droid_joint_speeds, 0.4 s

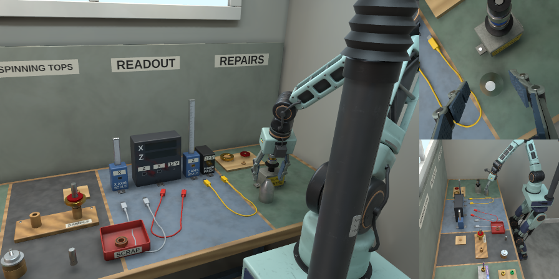R joints 74 36 67 128 109 -35 60, 466 -144 96, 31 -10 -94, -31 -95 0, 75. Torso joints 404. Base. Camera -348 456 621, 84 -39 -38, -41 -91 3

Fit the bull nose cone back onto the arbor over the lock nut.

[-0.32, 0.17, -0.43, 0.04, -0.58, 0.16, 0.50, 0.46, 0.000, 0.000, 0.000, 0.000]
